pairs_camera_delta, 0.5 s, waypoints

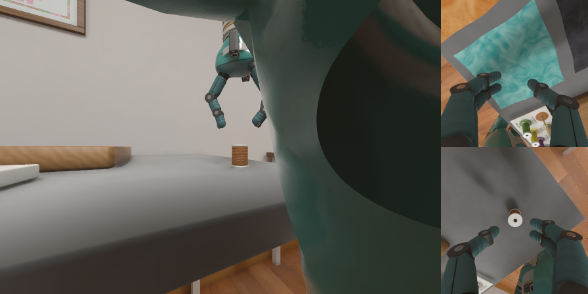R 35 -52 277, 0 100 -1, 95 -1 -31, 51, tips 0 -35 145, 12 34 146, -12 33 146. L -651 -83 -56, 0 100 1, 14 -1 99, 43, tips 0 31 145, 12 -30 146, -12 -30 147. Base. Head -43 0. Camera 39, 0 -100 0

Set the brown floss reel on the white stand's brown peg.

R: position x=+1 y=+11 z=+1 rotation rx=+0.1 ry=+0.0 rz=-0.1 grip=-6 thumb thumb_x=+0 thumb_y=+5 thumb_z=-1 index index_x=+0 index_y=-3 index_z=+0 middle middle_x=+0 middle_y=-2 middle_z=+0 | L: position x=+0 y=+0 z=+0 grip=+1 thumb thumb_x=+0 thumb_y=+0 thumb_z=+0 index index_x=+0 index_y=+0 index_z=+0 middle middle_x=+0 middle_y=+0 middle_z=+0 | base forward=+0 left=+0 turn_left=+0.0
